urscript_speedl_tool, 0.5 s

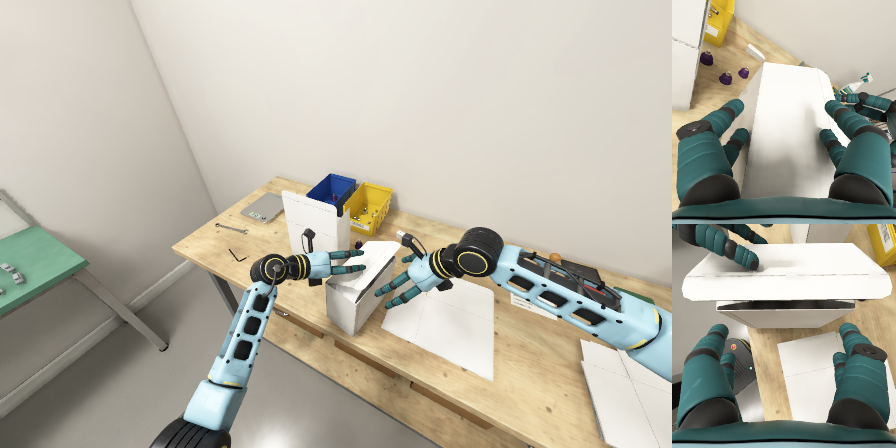R 156 486 356, -41 84 34, 64 0 77, 112, tips 19 -66 131, 19 66 131, -19 66 131, -19 -66 132. L 30 489 424, 79 39 47, 60 -63 -49, 84, tips 19 50 131, 19 -50 131, -19 -50 131, -19 51 131. Base. Head 0 40. Camera 723, 0 64 77, 100 0 0

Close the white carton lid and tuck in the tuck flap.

speedl(in_tool([0.020, 0.000, -0.014, -0.01, -0.72, 0.00]), a=5) # right
rq_move(0) # right
set_thumb([0.000, 0.000, 0.000]) # right
set_index([0.000, 0.000, 0.000]) # right
set_middle([0.000, 0.000, 0.000]) # right
set_ring([0.000, 0.000, 0.000]) # right
speedl(in_tool([0.001, 0.000, 0.001, 0.00, 0.00, 0.00]), a=5) # left
rq_move(64) # left
set_thumb([0.000, 0.000, 0.000]) # left
set_index([0.000, 0.000, 0.000]) # left
set_middle([0.000, 0.000, 0.000]) # left
set_ring([0.000, 0.000, 0.000]) # left
set_base([0.000, 0.000, 0.000])
set_head([0.00, 0.00])
